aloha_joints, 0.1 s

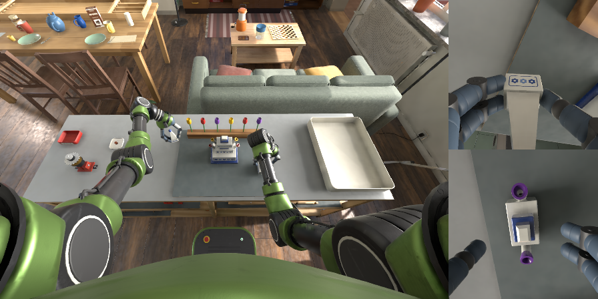R joints -10 6 92 -40 -102 -87, 497 -216 901, 0 0 -100, -1 100 0, 76, tips 0 -47 146, 12 46 146, -12 46 147. L joints 16 40 41 46 -94 97, 636 281 929, -23 -18 -96, 33 -94 9, 30, tips 0 23 144, 12 -25 146, -12 -24 146. Torso joints 745. Base. Head 0 60. Camera 101 1 1734, 49 0 -87, 0 -100 0
[0.277, 0.701, 0.724, 0.807, -1.638, 1.689, 0.24, 0.000, 0.023, 0.144, 0.012, -0.025, 0.146, -0.012, -0.024, 0.146, -0.179, 0.103, 1.598, -0.704, -1.777, -1.527, 0.60, 0.000, -0.047, 0.146, 0.012, 0.046, 0.146, -0.012, 0.046, 0.147, 0.745, 0.000, 0.000, 0.000, -0.002, 1.052]

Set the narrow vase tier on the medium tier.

[0.277, 0.701, 0.725, 0.807, -1.638, 1.689, 0.12, 0.000, 0.004, 0.137, 0.012, -0.007, 0.140, -0.012, -0.004, 0.140, -0.178, 0.102, 1.570, -0.700, -1.755, -1.510, 0.56, 0.000, -0.042, 0.146, 0.012, 0.041, 0.146, -0.012, 0.041, 0.147, 0.745, 0.000, 0.000, 0.000, -0.002, 1.052]
